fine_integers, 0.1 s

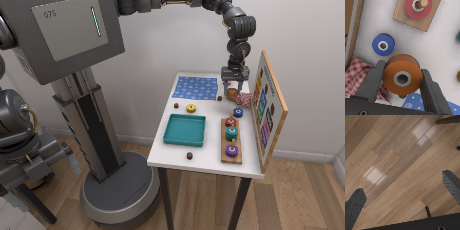R 484 -315 1048, 0 0 -100, 0 100 0, 110. L 512 450 916, 1 0 -100, -78 -63 0, 48. Base. Camera 878 -302 1451, -55 54 -63, 73 68 -6
48425,-31535,104799,-5,-31411,15,11000,51242,44977,91625,-28356,13501,-103,4802,0,0,0

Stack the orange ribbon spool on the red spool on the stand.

48416,-31517,104801,-6,-31419,5,11000,54068,40680,91699,-28249,13744,-136,4432,26,0,1
